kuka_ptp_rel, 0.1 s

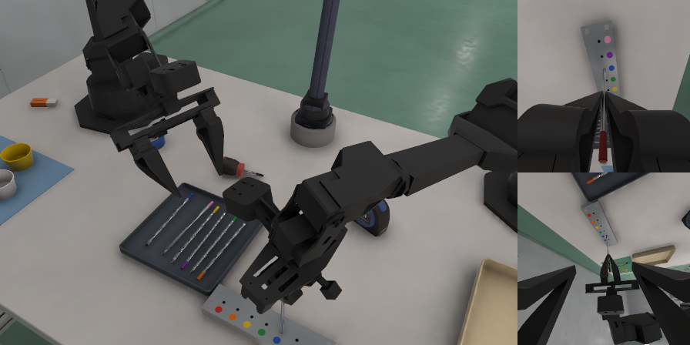R joints 44 12 88 20 39 -27, 430 -58 212, 34 61 -71, -87 50 2, 66. L joints 37 51 31 12 95 -75, 498 90 110, -8 -19 -98, 92 -40 0, 4. Camera 841 185 637, -70 -26 -66, -35 94 0

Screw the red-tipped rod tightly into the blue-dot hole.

R: GRIP(65.8)
L: PTP_REL {A1 -0.05, A2 1.56, A3 -3.08, A4 0.21, A5 1.97, A6 -2.52}
L: GRIP(0.0)
